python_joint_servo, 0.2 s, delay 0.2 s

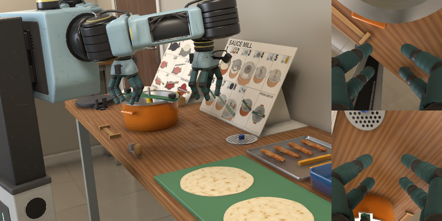R joints 99 48 -100 109 -86 84 46, 454 -171 156, 1 1 -100, -97 -24 -1, 36, tips 19 -26 131, 19 26 131, -19 26 131, -19 -26 131. L joints 105 33 -108 130 -86 75 33, 316 69 135, 0 1 -100, 48 -88 -1, 36, tips 19 26 131, 19 -26 131, -19 -26 131, -19 26 131. Torso joints 769. Base. Camera -518 -1231 490, 59 77 -25, 78 -62 -8
right.servo_j([1.729, 0.835, -1.753, 1.896, -1.498, 1.463, 0.810])
right.gripper.move(0.036)
right.move_thumb(0.019, -0.026, 0.131)
right.move_index(0.019, 0.026, 0.131)
right.move_middle(-0.019, 0.026, 0.131)
right.move_ring(-0.019, -0.026, 0.131)
left.servo_j([1.836, 0.579, -1.877, 2.272, -1.501, 1.314, 0.578])
left.gripper.move(0.036)
left.move_thumb(0.019, 0.026, 0.131)
left.move_index(0.019, -0.026, 0.131)
left.move_middle(-0.019, -0.026, 0.131)
left.move_ring(-0.019, 0.026, 0.131)
torso.move(0.769)
base.move(0.000, 0.000, 0.000)

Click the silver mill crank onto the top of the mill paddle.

right.servo_j([1.721, 1.134, -1.771, 1.939, -1.539, 1.482, 0.558])
right.move_index(0.019, 0.027, 0.131)
left.servo_j([1.758, 0.188, -1.834, 2.219, -1.555, 1.275, 0.293])
